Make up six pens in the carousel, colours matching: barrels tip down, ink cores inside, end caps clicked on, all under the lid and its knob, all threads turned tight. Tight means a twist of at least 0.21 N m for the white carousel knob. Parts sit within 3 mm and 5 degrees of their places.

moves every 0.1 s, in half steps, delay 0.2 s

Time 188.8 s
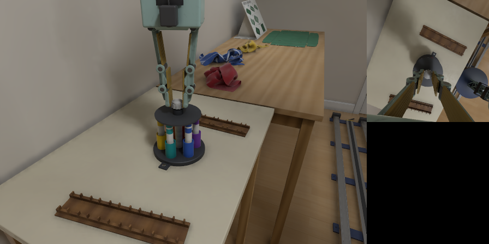C531 R496560382500600500595500469029e561385344

R499500503501584502500
R499500503500584500500
R499500503500584500500
R498500501500582500500
R500500500503582501500
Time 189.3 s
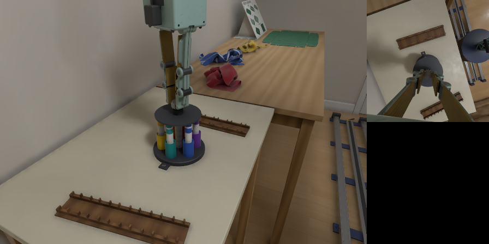C531 R496560382500600500547499412029e561385344

R501500502501582502500
R501500502500582500500
R501500502500562500500
R500500500502530499500
hold
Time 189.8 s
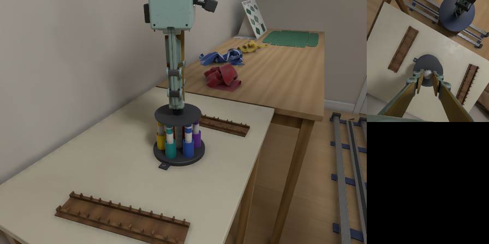C531 R496560382500600500479500402030e562385344

hold
R500500500499500498510
R500500500499500498509
hold
R500500500
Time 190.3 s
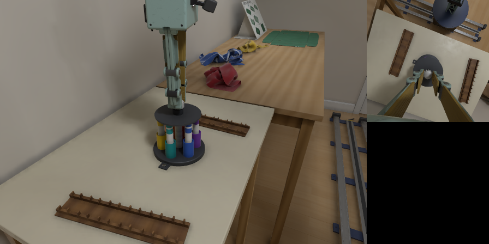C531 R496560382500600500476500403036e561385344

hold
R500500500500478500500
R500500500500446500500
R500500500501424502500
R500500500501416502500
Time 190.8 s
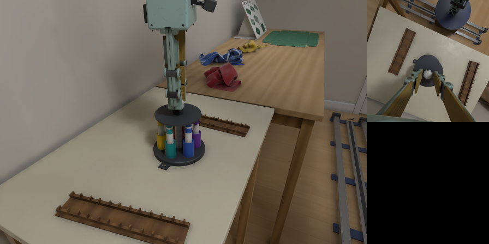C531 R496560382500600500494500400039e561385344

R502500499500414500500
R500500500500416500500
R500500500500416500500
R500500500500416500500
R500500500500416500500
